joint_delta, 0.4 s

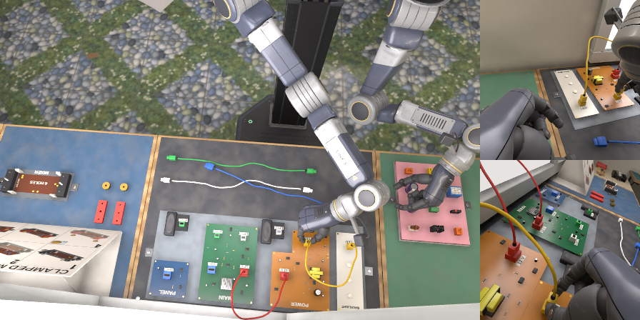R joints -46 63 32 24 -70 -94 130, 588 25 52, 31 -3 -95, 1 -100 4, 3, tips 17 33 124, 17 57 126, 7 45 62, -10 43 56, -22 42 51. L joints -7 25 55 99 35 -107 -18, 463 258 114, 1 -67 -75, -100 -1 0, 23, tips 15 -20 124, 15 -73 125, 6 -43 74, -10 -41 67, -21 -40 59. Torso joints 563. Base. Camera 798 -128 1092, -38 -5 -92, -9 100 -1

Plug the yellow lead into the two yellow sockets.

R494485486491491511486497t501531487i505468483m500500501r500500500l500500501 L500501499499499500500499t500500500i500500500m500500500l500500500 B500500500
